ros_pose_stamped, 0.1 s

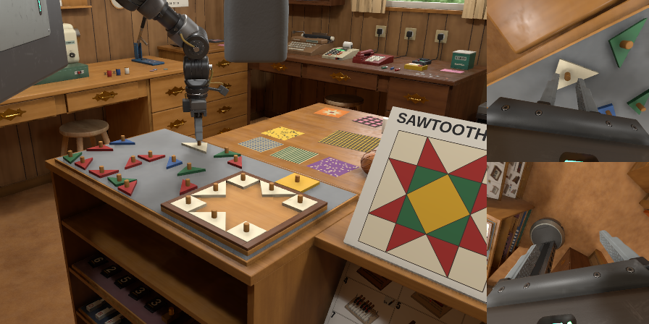R 425 -434 1302, 0 0 -100, 0 -100 0, 110. L 314 730 856, 0 0 -100, 13 -99 0, 32. Base. Camera 417 -657 1318, 3 93 -37, 100 -3 0
right_pose: {position: {x: 0.4249, y: -0.4344, z: 1.3020}, orientation: {x: -1.000, y: 0.000, z: 0.000, w: 0.000}}
right_gripper: {position: 0.1100}
left_pose: {position: {x: 0.3142, y: 0.7296, z: 0.8559}, orientation: {x: -0.998, y: -0.064, z: -0.002, w: 0.000}}
left_gripper: {position: 0.0315}
base: {forward: 0.0000, left: 0.0000, turn_left: 0.000}

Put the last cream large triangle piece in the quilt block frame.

right_pose: {position: {x: 0.4254, y: -0.4344, z: 1.3018}, orientation: {x: -1.000, y: 0.000, z: 0.000, w: 0.000}}
left_pose: {position: {x: 0.3145, y: 0.7294, z: 0.8402}, orientation: {x: -0.998, y: -0.065, z: -0.002, w: 0.001}}
